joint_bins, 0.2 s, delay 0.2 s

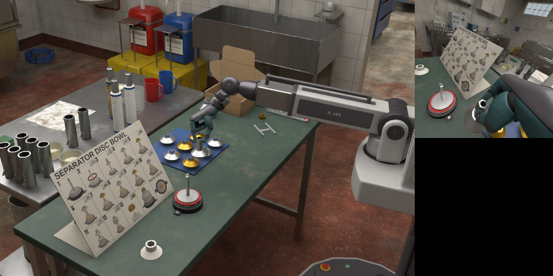R joints -7 95 105 29 -64 -12, 699 193 187, -14 35 -93, 93 36 0, 0, tips 16 33 121, 16 64 122, 7 32 70, -8 28 65, -17 31 56. Torso joints 678. Base. Camera 96 1568 1077, 33 -80 -51, -92 -39 1

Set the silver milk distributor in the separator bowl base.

110 131 132 112 133 153 0 128 128 128 128 128 128 128 128 128 128 128 128 128 128 128 128 128 128 128
